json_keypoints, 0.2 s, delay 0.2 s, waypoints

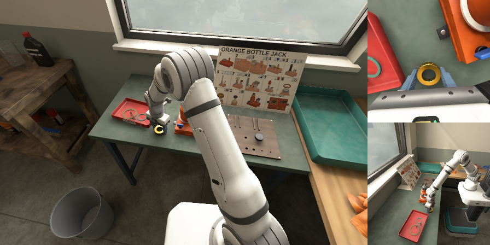R 534 324 2, 1 0 -100, -44 -90 -1, 57. Base. Camera 2 156 684, 65 5 -75, 8 -100 0
{"arm": {"points": [532.8, 323.8, 122.1, 550.3, 358.8, 2.3, 516.8, 289.8, 1.8]}, "base": [0.0, 0.0, 0.000]}

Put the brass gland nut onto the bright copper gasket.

{"arm": {"points": [535.4, 319.7, 191.5, 550.3, 348.1, 71.5, 522.3, 290.3, 71.5]}}
